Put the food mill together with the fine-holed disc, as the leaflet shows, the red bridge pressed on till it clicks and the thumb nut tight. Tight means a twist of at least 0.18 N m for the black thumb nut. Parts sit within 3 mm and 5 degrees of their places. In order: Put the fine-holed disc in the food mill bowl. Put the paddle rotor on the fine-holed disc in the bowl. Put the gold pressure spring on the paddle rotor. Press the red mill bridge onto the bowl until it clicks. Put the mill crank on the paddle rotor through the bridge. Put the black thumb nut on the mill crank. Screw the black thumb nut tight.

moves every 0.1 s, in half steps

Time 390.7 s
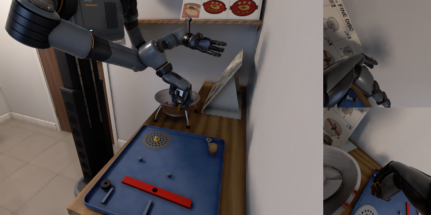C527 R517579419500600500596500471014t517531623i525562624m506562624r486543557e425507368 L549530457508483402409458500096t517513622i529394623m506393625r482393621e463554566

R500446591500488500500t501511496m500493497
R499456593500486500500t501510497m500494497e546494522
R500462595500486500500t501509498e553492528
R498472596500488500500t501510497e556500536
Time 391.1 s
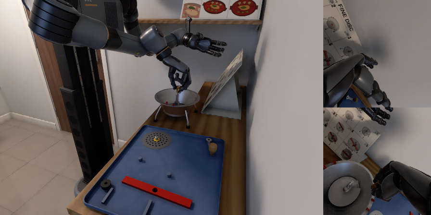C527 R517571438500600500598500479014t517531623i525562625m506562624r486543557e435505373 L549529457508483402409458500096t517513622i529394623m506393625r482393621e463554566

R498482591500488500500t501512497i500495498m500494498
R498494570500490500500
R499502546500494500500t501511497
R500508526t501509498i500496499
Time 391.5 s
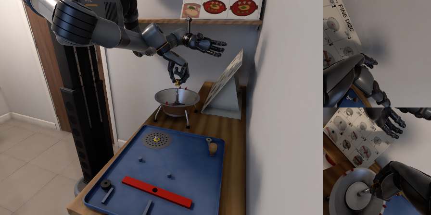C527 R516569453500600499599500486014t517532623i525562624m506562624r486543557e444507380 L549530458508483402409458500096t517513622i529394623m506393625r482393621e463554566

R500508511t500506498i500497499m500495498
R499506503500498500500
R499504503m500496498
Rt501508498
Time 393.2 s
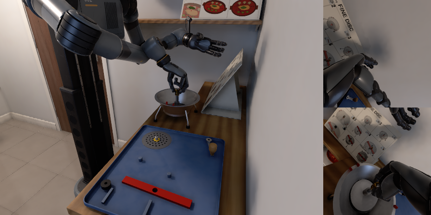C527 R517582455501600500599499487014t517531623i525562624m506562624r486543557e444514382 L549530457508483402409458500096t517513622i529394623m506393625r482393621e463554566

hold
R500518500t501510497i500496499m500494498
R500534500
R500538500
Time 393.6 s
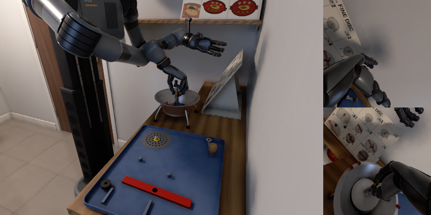C527 R517585456501600500599499487014t517531623i525562624m506562624r486543557e444516383 L549530457508483402409458500096t517513622i529394623m506393625r482393621e463554566

R500534500t501510497i500495499
R498520501e499506503
R498508501e503498501
hold
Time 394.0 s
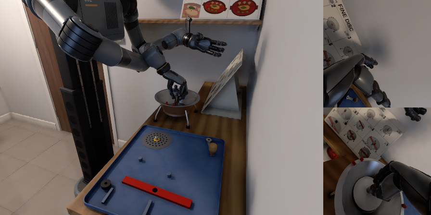C527 R517590455501600500599499487014t517532623i525562624m506562624r486543557e444518384 L549530457508483402409458500096t517513622i529394623m506393625r482393621e463554566

hold
Rt501507498i500497499m500495498
Rt500502500i500499500m500498500
Rt500499500i500501500m500501500
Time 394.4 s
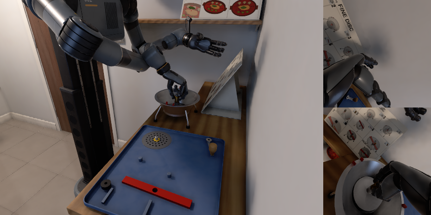C527 R517590456501600500599499487014t517531623i525562624m506562624r486543557e444518384 L549530457508483402409458500096t517513622i529394623m506393625r482393621e463554566

Rt500499500
Rt500499500i500502500m500502500
Rt500498500i500503500m500503500
Rt500494500i501507500m500506500r500499501
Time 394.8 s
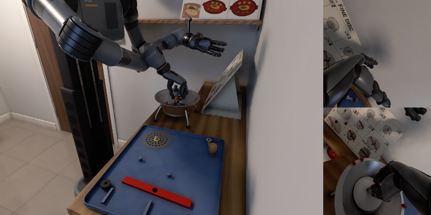C527 R517590456501600500599499487018t516529623i525563625m506565625r486543557e444518384 L549530457508483402409458500096t517513622i529394623m506393625r482393621e463554566

Rt500490500i501511500m500510500r500499505
Rr500497507
Rr500498507
Rr500499505
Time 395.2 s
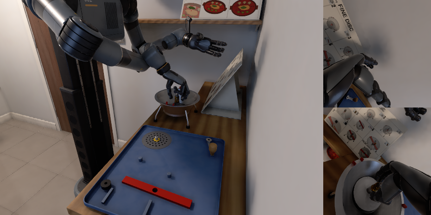C527 R517590456501600500599499487037t516520623i526574625m506574625r487541562e444518384 L549530457508483402409458500096t517513622i529394623m506393625r482393621e463554566

Rr500500503
R500496500
R500484500r500500501
R500470500
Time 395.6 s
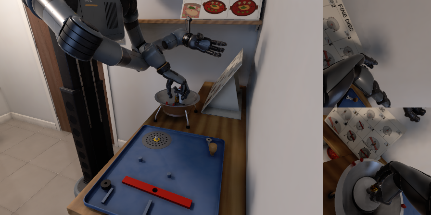C527 R517590456501600500599499487039t516519623i526575625m506575625r487540566e444517384 L549530457508483402409458500096t517513622i529394623m506393625r482393621e463554566

R499452498
R500442500
R500450500e505472491
R500466500e507476495
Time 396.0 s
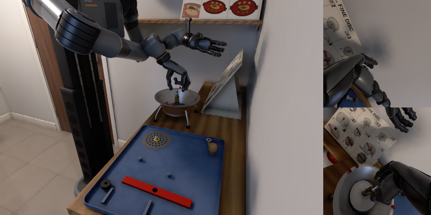C527 R516578456501600500599499487039t516519623i526575625m506575625r487540567e444512382 L549529457508483402409458500096t517513622i529394623m506393625r482393621e463554566

R500482500
hold
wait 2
Rt500499501i500502501m500499499
Rt500492502i501509502m500490495
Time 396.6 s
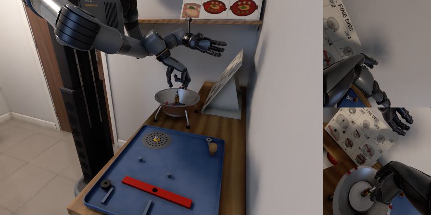C527 R516576456501600500599499487040t516519623i526575625m506575625r487540567e445511381 L549530457508483402409458500096t517513622i529394623m506393625r482393621e463554566

Rt501481501i502519501m500478480
Rt501474499i502522500m500472462
Rt500476497i502521497m500480458
Rt500485497m500491475
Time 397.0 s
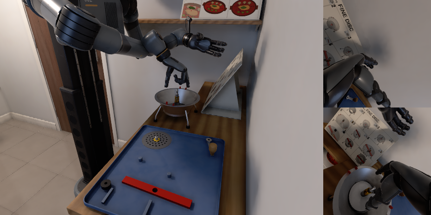C527 R516576456501600500599499487063t517493624i528600625m506545588r487540567e445511381 L549530457508483402409458500096t517513622i529394623m506393625r482393621e463554566

Rm500499489
Rm500500496
hold
R499494492500506500500t500505502i500497500
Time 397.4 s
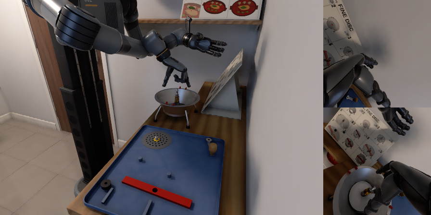C527 R516576456501600500599499487069t517487622i529601625m506544576r487540567e445511381 L549530457508483402409458500096t517513622i529394623m506393625r482393621e463554566

R495482478500514500500t500511502i499491500
R487482453500524500500t500512502i499491500
R481490426501536502500t500511501i499493499
R477500406501544502500t500507500i500493493e457496468
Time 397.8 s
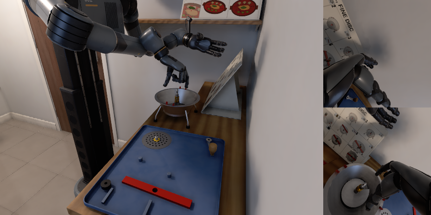C527 R514573446501600500595499469052t517499625i528591626m506544576r487540567e439510377 L549530458508483402409458500096t517513622i529394623m506393625r482393621e463554566

R474508400498546501500i500491488e455496469
R476514400498546501500t500502496i500490485e455502473
R476518400498546501500t500506491i500492489e453504476
R477520401498546501500t500512485i500497495e457502479
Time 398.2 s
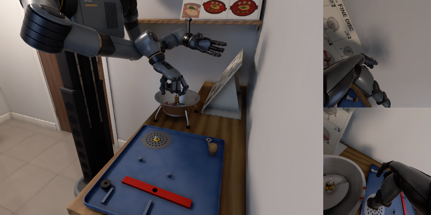C527 R509575423501600500578499438039t517506621i527578610m506544576r487540567e429510371 L549530457508483402409458500096t517513622i529394623m506393625r482393621e463554566

R475522402498548501500t500511486i500498498e460500482
R475524402498546501500t500502499i500498499m500500499
R477524401498546501500t500501503i500494498m500500497r500500498
R475526402500546500500t500501498i500500501m500500499r500500501
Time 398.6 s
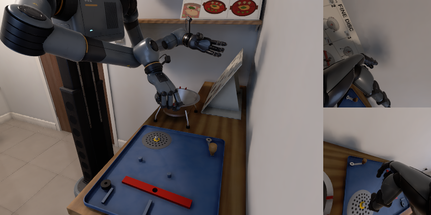C527 R503580401501600500551500414029t517514613i527574608m506544574r487540566e420511367 L549530457508483402409458500096t517513622i529394623m506393625r482393621e463554566

R475526402500546500500t500503497i500499500r500500499e473500492
R476528404498546501500t501506496i500496499m500500498r500501498
R478528403498546501500t500500497i500502500m500500501r500500501
R476532404499546503500t500499499i500501500m500500501r500500501
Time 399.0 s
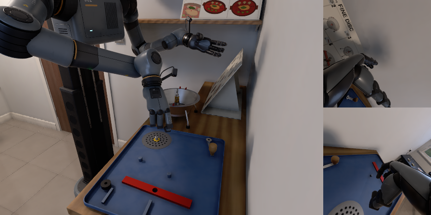C527 R498587379501600500518500402023t518519609i526572608m506544573r487541565e414512366 L549530457508483402409458500096t517513622i529394623m506393625r482393621e463554566

R477532406498546501500t499498499i500504501e492508501
R477534406500546500500e496506502
R479536405500546500500t500500499e502510504
R478536414498542501500e507514506
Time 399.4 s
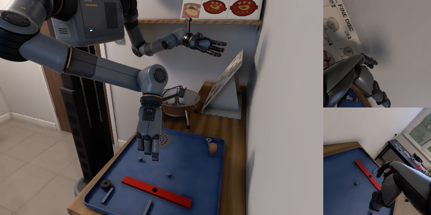C527 R493594358500600501482501402026t517517608i527575609m506544575r487540566e413514366 L549530457508483402409458500096t517513622i529394623m506393625r482393621e463554566

R481534428498536501500
R488530449500528500500
R492522471500518500500
R497512486497510499500
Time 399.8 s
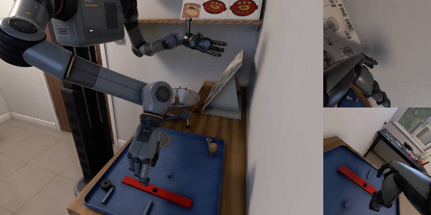C527 R489601346500600501461501408026t517517607i527575609m506544575r487540566e415517368 L549530457508483402409458500096t517513622i529394623m506393625r482393621e463554566

R500508494497506499500
hold
R500502500
hold
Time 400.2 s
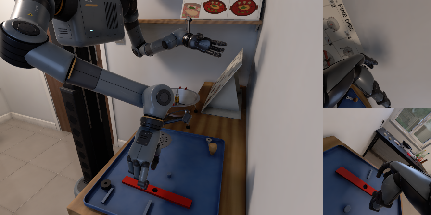C527 R489602345500600500458500409026t517517607i527575609m506544575r487540566e415518369 L549530457508483402409458500096t517513622i529394623m506393625r482393621e463554566

hold
hold
R503518501
R505536502t500503500i500497500m500500499r500500499
R507548501t500502500i500498500m500500501r500500501
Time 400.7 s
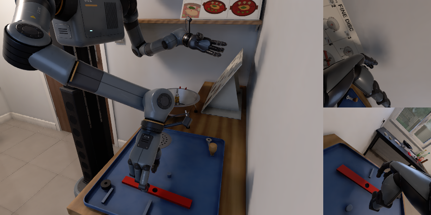C527 R490606345500600500458500409026t517517607i527575609m506544574r487540566e417521370 L549530457508483402409458500096t517513622i529394623m506393625r482393621e463554566

R509550501t500502500i500498500m500499500r500500501
R504544500t500506499i499495499m500500498r500500498
R500530500t500501500i500499500m500499500r500500499
R498516501t500503499i500496499m500500499r500500499
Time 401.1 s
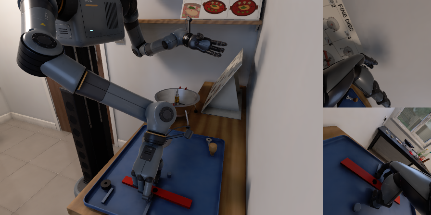C527 R491615345500600500458500409019t517521607i526571608m506544573r487540566e420525374 L549530457508483402409458500096t517513622i529394623m506393625r482393621e463554566

Rt500498501i500503502m500500502r500500502e505498502
Ri500503502
Rt500501501i500499502r500500501
Rt500504500i500496501
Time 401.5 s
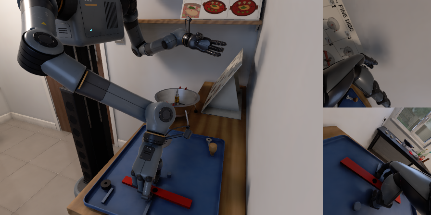C527 R491616345500600499458499409020t517521608i526571608m506544575r487540567e421525374 L549529458508483402409458500096t517513622i529394623m506393625r482393621e463554566

Rt500505500
Rt500504500i500495500
Rt500503500i500495500
hold
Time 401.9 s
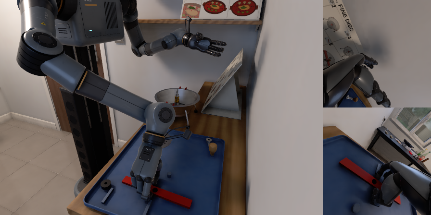C527 R490616345500600498458499409013t517526608i526566609m506544575r487540567e421525374 L548529458508483402409458500096t517513622i529394623m506393625r482393621e463554566

Rt500502500i500495500
Rt500498500i500499500
Rt500501499i500497499m500500498r500500499
Rt501505498i500494497m500500497r500500497
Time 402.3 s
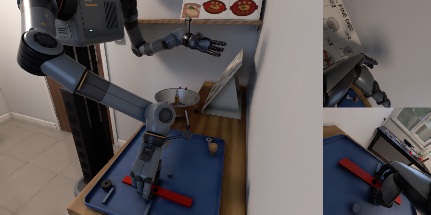C527 R491616345500600499458499409011t517526607i526564608m506544574r487540566e421525374 L549529458508483402409458500096t517513622i529394623m506393625r482393621e463554566

Rt501508497i500492496
Rm500500497r500500497
Rt501509497i500492497m500500497r500500497
Rt501508498m500500497r500500497
